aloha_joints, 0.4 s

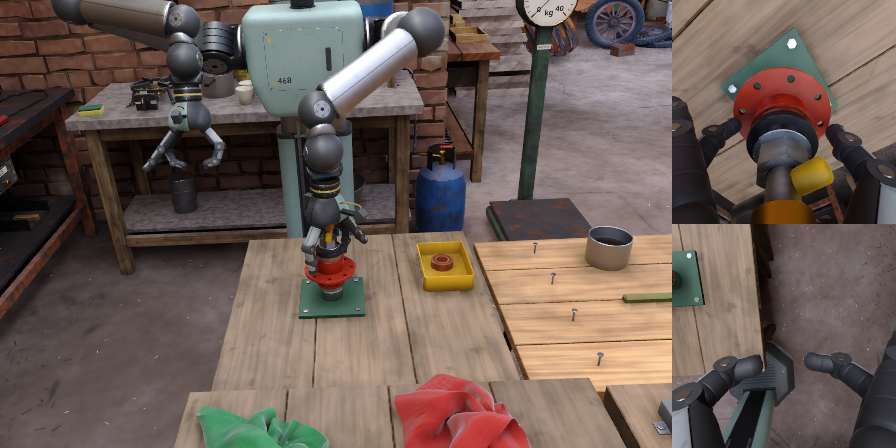R joints 136 55 -119 139 -75 8 -99, 434 -246 1040, 29 0 -96, -1 -100 0, 36, tips 0 -28 129, 23 101 131, 0 26 130, -23 101 131. L joints 105 8 -122 79 -62 20 -58, 589 45 891, 2 -1 -100, 77 -63 2, 83, tips 0 51 145, 23 -94 136, 0 -50 146, -23 -100 132. Torso joints 711. Base. Camera 1661 84 1544, -88 -2 -47, 1 100 -5
[1.841, 0.133, -2.129, 1.370, -1.089, 0.352, -1.004, 0.66, 0.000, 0.051, 0.145, 0.023, -0.094, 0.136, 0.000, -0.050, 0.146, -0.023, -0.100, 0.132, 2.375, 0.955, -2.075, 2.419, -1.307, 0.138, -1.728, 0.28, 0.000, -0.028, 0.129, 0.023, 0.101, 0.131, 0.000, 0.026, 0.130, -0.023, 0.101, 0.131, 0.711, 0.000, 0.000, 0.000]

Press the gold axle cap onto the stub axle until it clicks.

[1.880, 0.134, -2.128, 1.387, -1.109, 0.388, -0.999, 0.67, 0.000, 0.052, 0.145, 0.023, -0.099, 0.131, 0.000, -0.050, 0.146, -0.023, -0.102, 0.129, 2.382, 0.954, -2.070, 2.420, -1.310, 0.146, -1.725, 0.29, 0.000, -0.029, 0.129, 0.023, 0.103, 0.129, 0.000, 0.026, 0.130, -0.023, 0.103, 0.129, 0.709, 0.000, 0.000, 0.000]
